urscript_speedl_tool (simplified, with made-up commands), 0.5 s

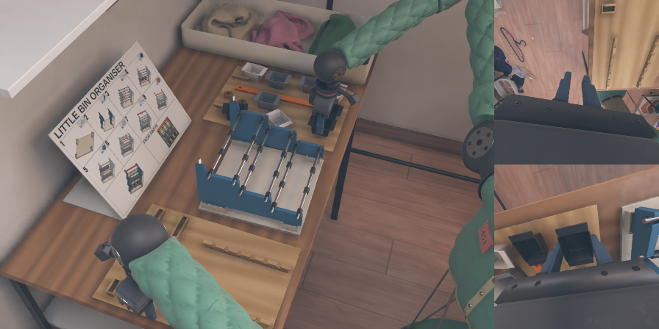R 219 1045 1149, 0 100 0, -36 0 -93, 51. L -170 879 466, 0 100 -1, 60 1 80, 22. Camera 1105, 0 73 69, 100 0 0

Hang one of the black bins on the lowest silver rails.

right: speedl(in_tool([-0.001, 0.137, -0.106, 0.00, 0.00, -0.02]), a=5)
right: rq_move(146)
left: speedl(in_tool([0.001, -0.001, 0.001, 0.00, 0.00, 0.00]), a=5)
left: rq_move(205)
